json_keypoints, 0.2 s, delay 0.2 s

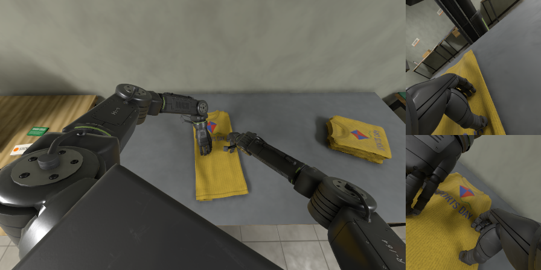R 530 122 17, -5 7 -100, 82 57 0, 51, tips 13 8 104, 18 71 105, 3 71 105, -11 72 102, -24 75 92. L 448 239 17, 0 0 -100, 71 71 0, 51, tips 12 -7 105, 18 -71 106, 3 -71 105, -11 -72 102, -23 -73 92. Base. Head 30 55. Camera 117 38 685, 49 29 -82, 50 -87 0
{"right": {"points": [535.3, 113.8, 136.1, 500.6, 102.0, 16.4, 559.0, 142.6, 16.6], "thumb": [13.0, 7.5, 104.4], "index": [17.5, 71.1, 105.4], "middle": [3.3, 71.3, 105.4], "ring": [-10.6, 71.8, 102.3], "little": [-24.0, 75.5, 91.6]}, "left": {"points": [447.8, 239.3, 136.8, 472.8, 264.1, 16.6, 422.3, 213.5, 17.0], "thumb": [12.3, -7.1, 104.6], "index": [18.0, -71.2, 105.7], "middle": [3.3, -71.2, 105.3], "ring": [-10.8, -71.7, 102.5], "little": [-23.1, -73.1, 91.9]}, "base": [0.0, 0.0, 0.000], "head": [0.523, 0.960]}

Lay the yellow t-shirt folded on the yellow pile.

{"right": {"points": [534.5, 113.9, 132.8, 499.2, 101.7, 13.1, 558.7, 142.9, 13.3], "thumb": [12.0, 6.5, 104.4], "index": [17.5, 71.3, 105.4], "middle": [3.3, 71.6, 105.5], "ring": [-10.7, 71.9, 102.4], "little": [-24.0, 75.7, 91.8]}, "left": {"points": [447.7, 239.5, 132.4, 472.9, 264.4, 12.3, 422.1, 213.7, 12.6], "thumb": [12.3, -7.6, 104.6], "index": [17.0, -71.3, 104.7], "middle": [3.3, -71.4, 105.3], "ring": [-10.7, -71.9, 102.5], "little": [-22.9, -72.6, 91.9]}}
